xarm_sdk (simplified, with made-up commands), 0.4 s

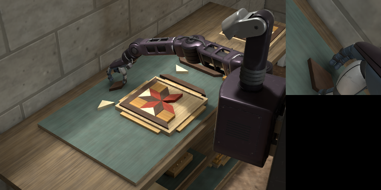R 688 -320 877, 0 0 -100, 100 9 0, 47, tips 12 9 105, 19 69 106, 6 69 106, -8 34 55, -18 32 50. Base. Camera -150 959 1924, 39 -70 -60, -88 -48 -1
arm.set_servo_cartesian([687.9, -319.5, 877.1, 179.9, 0.1, 95.2])
arm.set_gripper_position(497)
arm.move_thumb(12.4, 9.5, 104.7)
arm.move_index(19.5, 69.2, 105.9)
arm.move_middle(5.7, 69.2, 105.8)
arm.move_ring(-8.5, 33.8, 55.5)
arm.move_little(-18.2, 32.4, 50.3)
base.move(0.0, 0.0, 0.0)

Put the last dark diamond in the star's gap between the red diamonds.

arm.set_servo_cartesian([687.4, -318.7, 855.6, 179.8, 0.1, 95.3])
arm.set_gripper_position(499)
arm.move_thumb(12.5, 9.2, 104.7)
arm.move_index(19.5, 69.4, 105.9)
arm.move_middle(5.7, 69.3, 105.8)
arm.move_ring(-8.5, 33.6, 54.9)
arm.move_little(-18.0, 32.4, 50.5)
base.move(0.2, 0.1, 0.0)
